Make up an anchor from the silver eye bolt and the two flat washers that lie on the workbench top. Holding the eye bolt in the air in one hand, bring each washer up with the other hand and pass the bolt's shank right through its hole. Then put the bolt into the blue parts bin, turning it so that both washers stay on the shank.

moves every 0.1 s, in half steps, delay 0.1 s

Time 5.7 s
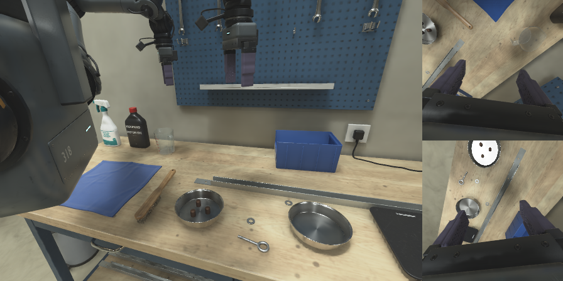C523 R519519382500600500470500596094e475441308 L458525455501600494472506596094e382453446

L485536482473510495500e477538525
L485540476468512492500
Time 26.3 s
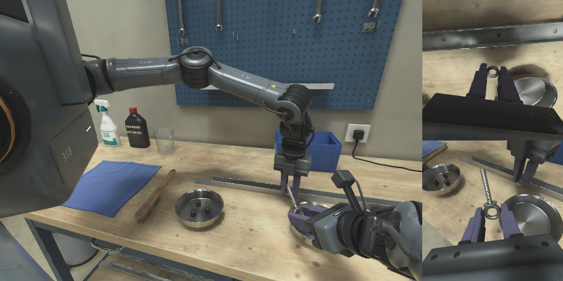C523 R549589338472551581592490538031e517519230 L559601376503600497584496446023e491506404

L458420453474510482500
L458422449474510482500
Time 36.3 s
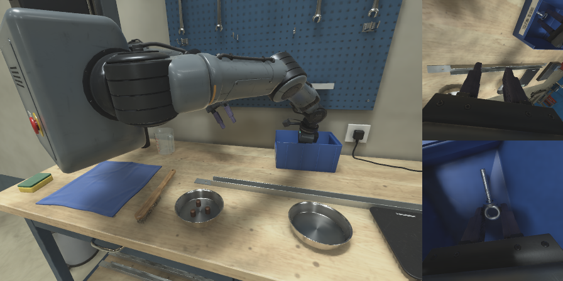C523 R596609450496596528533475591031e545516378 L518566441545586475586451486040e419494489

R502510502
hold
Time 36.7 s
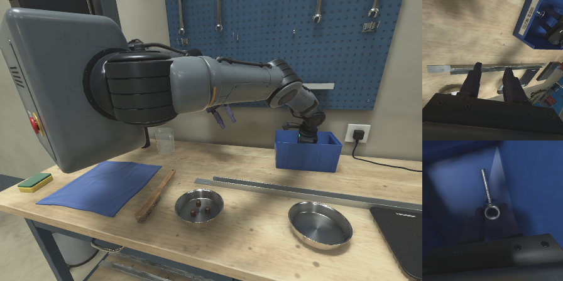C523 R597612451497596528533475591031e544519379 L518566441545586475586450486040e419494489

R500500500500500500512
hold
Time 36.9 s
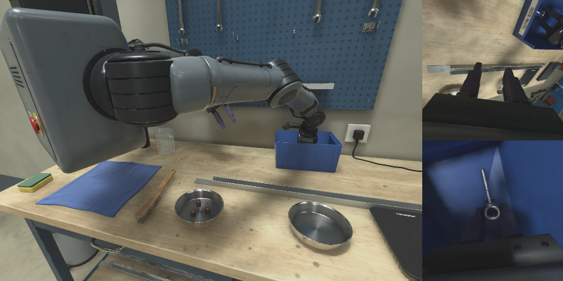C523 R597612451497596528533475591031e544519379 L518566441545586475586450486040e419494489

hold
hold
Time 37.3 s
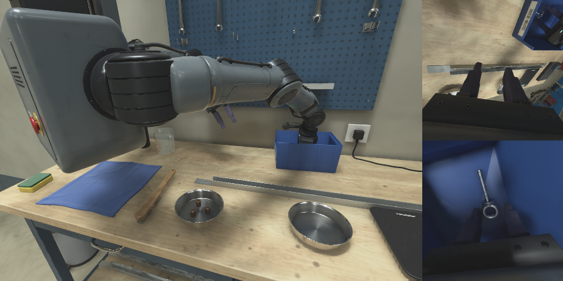C523 R597611451497596528533475591042e544519379 L518566441545586475586450486040e419494489

R499492496
R497476491500500502500
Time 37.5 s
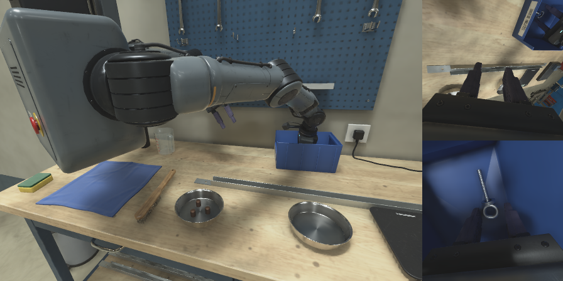C523 R597611451497596528533475591043e544519379 L518566441545586475586450486040e419494489

R498454487501500504500
R499434484503500507500
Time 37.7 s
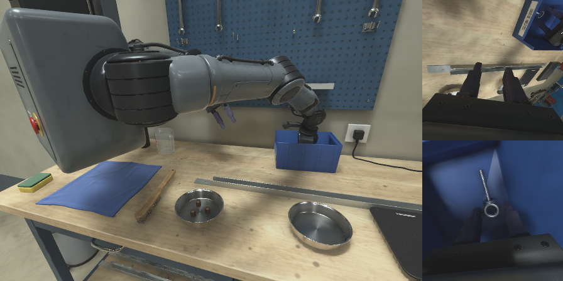C523 R596609450496596528533475591043e545516378 L518566441545586475586450486040e419494489

R496422477503500509500
R493418472502500511500
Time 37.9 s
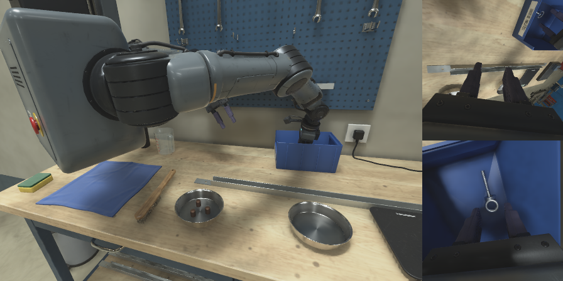C523 R596602448494595529533474591043e548510374 L518566441546585475586450486040e419494489

R491416470502498511500
R491414470502498511500
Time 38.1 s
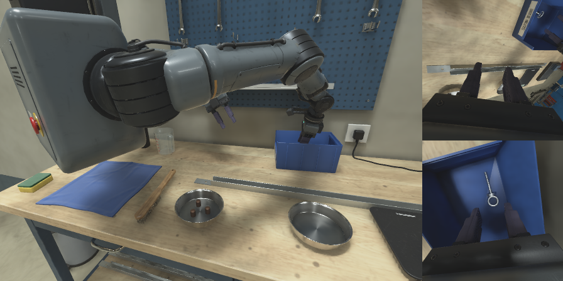C523 R596593445491595530534475590043e550503369 L518566441546585475586450486040e419494489

R491418470503498509500
R491426472503498509500
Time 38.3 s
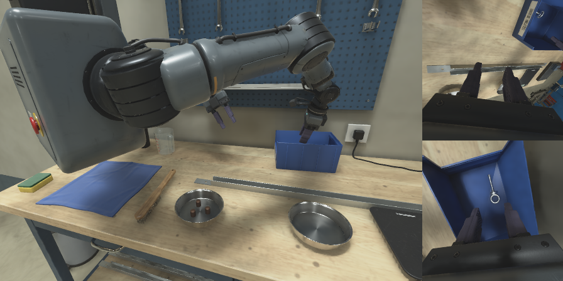C523 R595583442487594531535475590043e551496364 L518566441546585475586450486040e419494489

R494442479501500508500
R497460485501500506500
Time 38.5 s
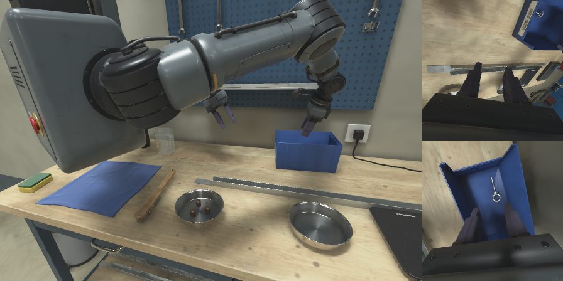C523 R594575439484593532535475590043e552491359 L518566441546585475586450486040e419494489

R497478493
R498492498
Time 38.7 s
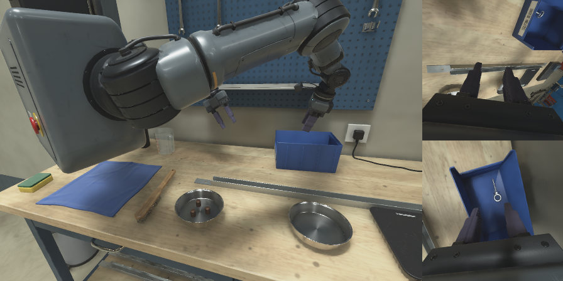C523 R593570437482593532535475590043e552488357 L518566441546585475586450486040e419494489

hold
R500500500
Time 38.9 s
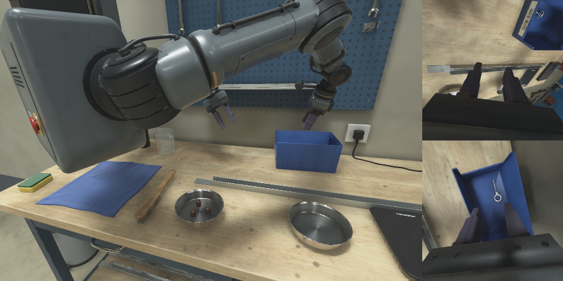C523 R593569437482593532535475590043e552487357 L518566441545586475586450486040e419494489

hold
hold
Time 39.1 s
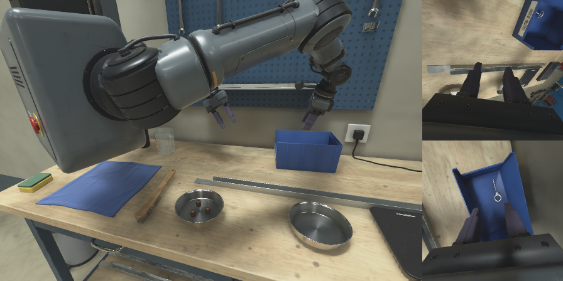C523 R593569437482593532535475590043e552487357 L518566441545586475586450486040e419494489

hold
hold
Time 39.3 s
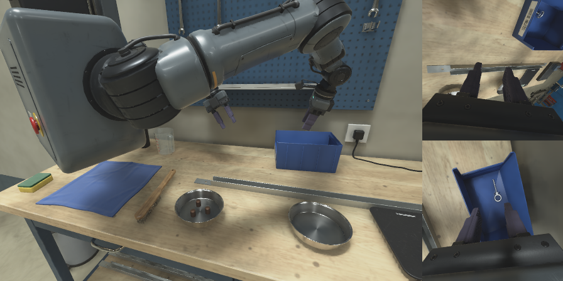C523 R593569437482593532535476590043e552487357 L518566441545586475586450486040e419494489

hold
hold
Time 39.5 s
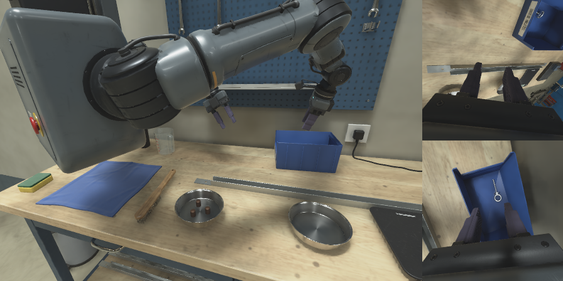C523 R593569437482593532535476590043e552487357 L518566441545586475586450486040e419494489

hold
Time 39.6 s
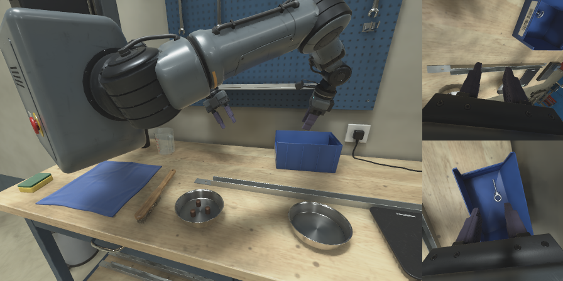C523 R593569437482593532535476590043e552487357 L518566441545586475586450486040e419494489

hold
hold
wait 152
done
